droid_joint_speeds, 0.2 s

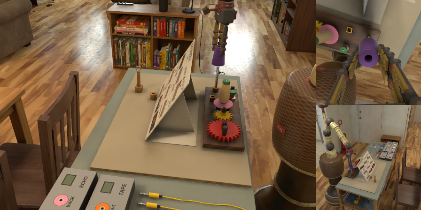R joints 40 -1 26 109 0 45 140, 382 -289 254, 0 0 -100, 0 -100 0, 44. Torso joints 251. Base. Camera 886 885 751, -16 -83 -53, -98 19 0

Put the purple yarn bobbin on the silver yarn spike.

[0.00, 0.02, 0.03, 0.00, 0.00, -0.05, 0.00, 0.73, 0.000, 0.000, 0.000, 0.00]
